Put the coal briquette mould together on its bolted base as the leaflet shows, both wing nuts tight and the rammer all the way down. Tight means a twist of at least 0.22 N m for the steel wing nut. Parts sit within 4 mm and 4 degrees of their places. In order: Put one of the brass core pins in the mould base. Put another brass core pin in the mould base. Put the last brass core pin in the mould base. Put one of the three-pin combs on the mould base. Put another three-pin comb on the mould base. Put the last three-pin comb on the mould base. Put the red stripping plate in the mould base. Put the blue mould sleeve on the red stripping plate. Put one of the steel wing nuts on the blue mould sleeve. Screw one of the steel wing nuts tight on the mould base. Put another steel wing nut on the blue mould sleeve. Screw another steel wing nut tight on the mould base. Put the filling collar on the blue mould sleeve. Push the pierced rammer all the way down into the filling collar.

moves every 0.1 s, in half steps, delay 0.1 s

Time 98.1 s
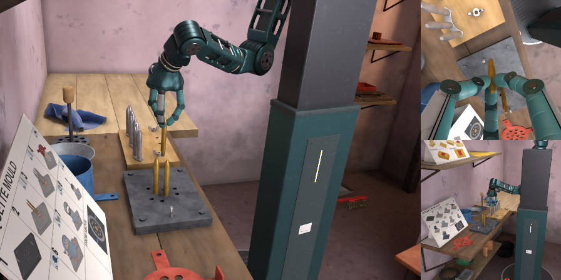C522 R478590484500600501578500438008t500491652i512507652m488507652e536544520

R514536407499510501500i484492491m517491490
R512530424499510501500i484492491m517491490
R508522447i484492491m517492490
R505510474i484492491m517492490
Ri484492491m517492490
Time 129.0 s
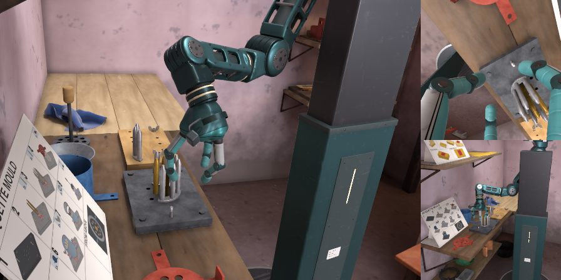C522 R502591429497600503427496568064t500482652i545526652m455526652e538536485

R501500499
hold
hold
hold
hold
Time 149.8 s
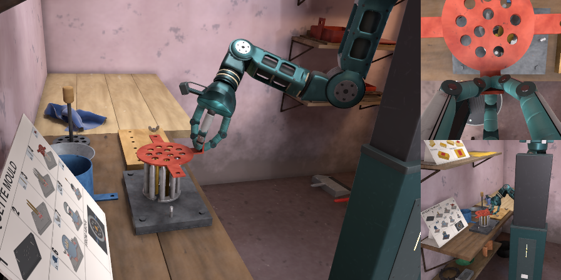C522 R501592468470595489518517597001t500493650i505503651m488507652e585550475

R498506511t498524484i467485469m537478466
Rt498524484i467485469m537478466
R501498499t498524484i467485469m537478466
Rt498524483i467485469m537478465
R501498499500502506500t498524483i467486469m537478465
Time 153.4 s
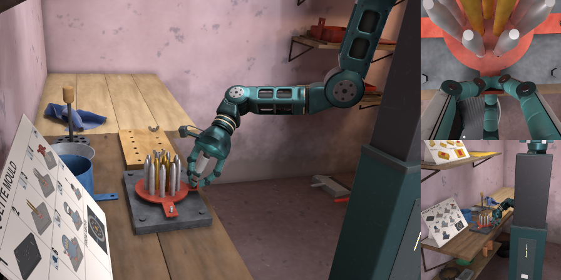C522 R500620469464593493521516596001t500493651i505503651m488507652e586550475

Rt497522486i467489472m538477464
Rt497522486i467489472m538477464
Rt497521486i467489472m538477463
R500502500501500499500t498517490i474491480m531481475
Rt499506497i490497495m512493494
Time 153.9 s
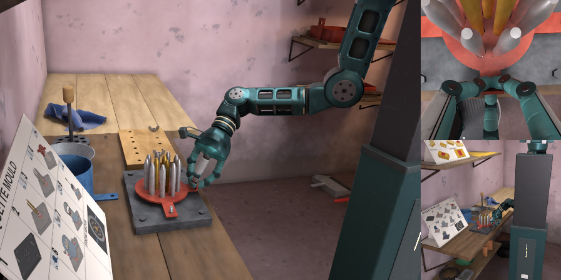C522 R500620469464593493521515596001t500493651i505503652m488507652e586550475

R501504499t500499500i501500500m499500500
R501502499t500499500
R501498499t500498499i501501499m499501499
R501476501t500498499i501501499
R501448499t500495500i506503500m496502500
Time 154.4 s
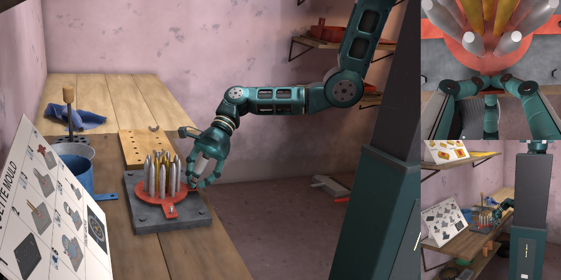C522 R500618469464593493521515596008t500490651i508505652m485508652e587550475

R494420489497504497500t500487501i514508500m490505500
R486406477497508494500t500483501i518510500m484509499
R482402470498510490500t500482501i517510500m484509500
R477400466498512490500t500482501i516509501m485509501
R477400463498512490500t500482501i515509501m486508501
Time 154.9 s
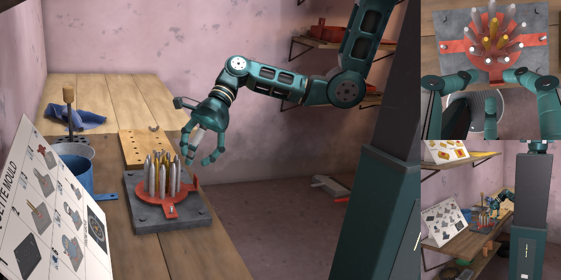C522 R496592463469595494530516594059t500463653i531518652m465520653e585550475

R478402461497512492500t500483500i516509500m486508500
R480402460497512492500t500483500i516509500m485509500
R480402460498512490500t500483500i516509500m484509500
R481402458498512490500t500483500i516509500m484509500
R478404458498512490500t500483500i516509500m484509500
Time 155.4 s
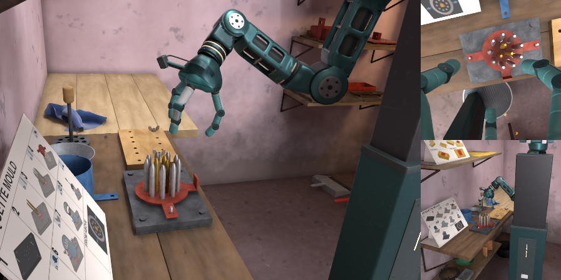C522 R492568453476597495540514590109t500438653i553531653m444533653e571547473

R474408457498512490500t500484499i515509499m485509499
R471416457498512493500t500485500i514508499m488507499
R474436463500510494500
R479458473500506494500t500493500i505503500m498501500
R487480485t500497499
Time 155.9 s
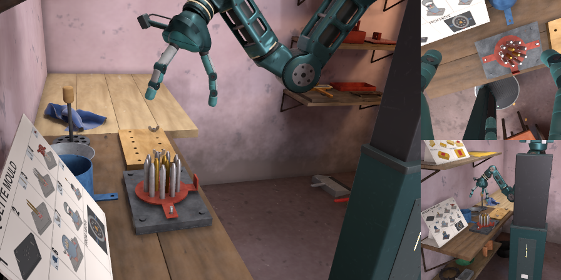C522 R485549443482598497550512586148t500416653i573542652m427542652e553540468

hold
hold
R501500501
hold
hold
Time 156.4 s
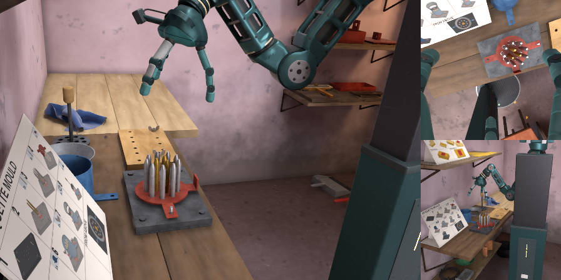C522 R485549443482598496550512586148t500415652i573542652m427542652e552539467

hold
R499502501
hold
hold
hold
B503500500
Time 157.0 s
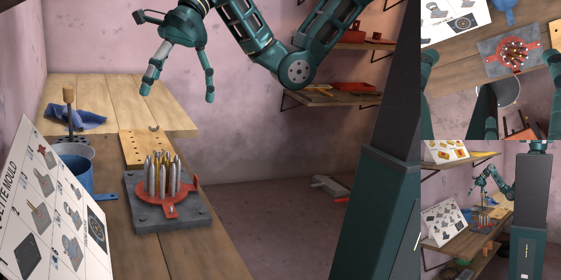C522 R484549443482598496549512586148t500415652i573542652m427542652e552539467

B513500500
B528500500
B542500500
B552500500
B559500500
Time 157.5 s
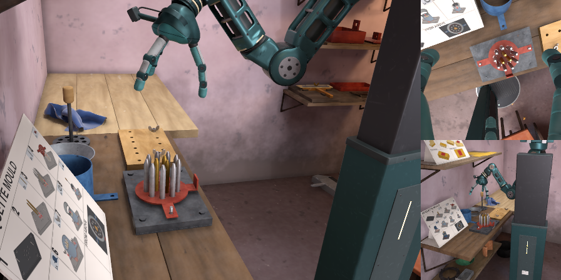C522 R476549460482598497550512586148t500415652i573542652m427542652e545539481

B562500500
R501500499 B560500500
B554500500
B546500500
B533500500
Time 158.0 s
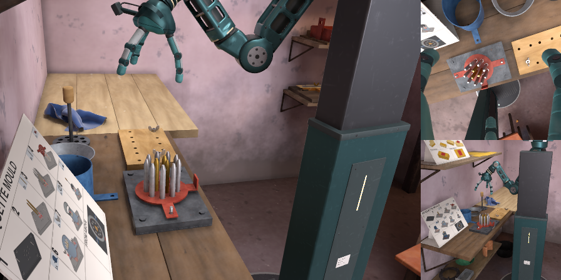C522 R463549484482598496550512586148t500415652i573542652m427542652e531539508

B518500500
hold
hold
hold
hold
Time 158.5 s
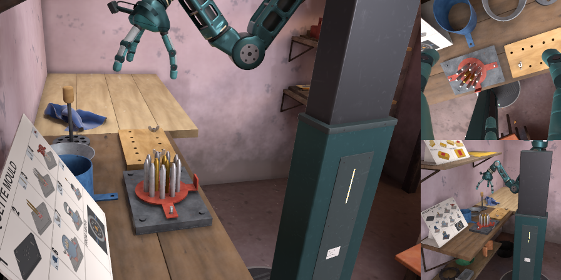C522 R462549487482598497549512586148t500415652i573542652m427542652e529539512

hold
hold
hold
hold
hold
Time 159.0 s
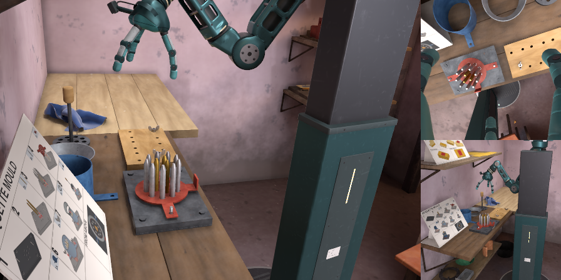C522 R462549487482598496550512586148t500415652i573542652m427542652e529539512

R501502499
R499508501e500508500
R500520503e500520500
R499530501e499530499
R500538500e500538500
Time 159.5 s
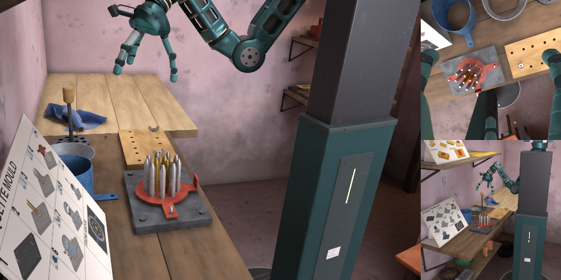C522 R462553488482598496550512586148t500415652i573542652m427542652e529543512

R501544499e501542501
R501552499e507546501
R500548500e504544501
R499544501e500542500
R499540501e497542500
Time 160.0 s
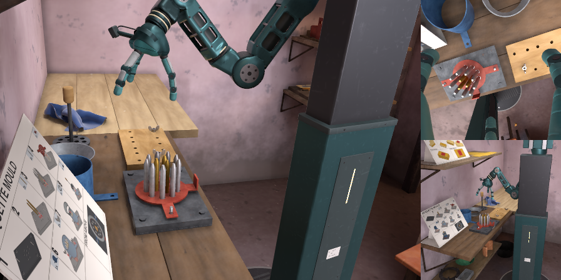C522 R462566487482598497549512586148t500415652i573542652m427542652e530554512

R500542500e500544500
R501542499e500544500
R501544499e500544500
R500544500e500544500
R500542500e500542500
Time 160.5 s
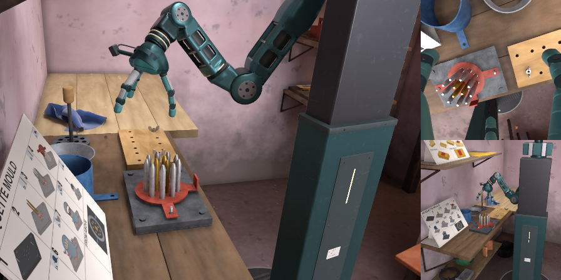C522 R462577487482598496550512586148t500415652i573542652m427542652e530566512

R500540500e500540500
R500538500e500540500
R501540501e500542500
R501542501e500544500
R500544500e500544500
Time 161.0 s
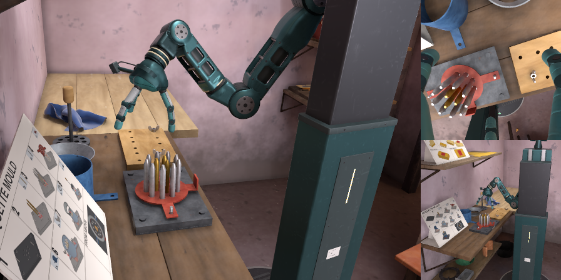C522 R462588487482598496549512586148t500415652i573542652m427542652e530577512

R500544500e500542500
R500542500e500542500
R500542500e500542500
R500540500e500542500
R500538500e497540500
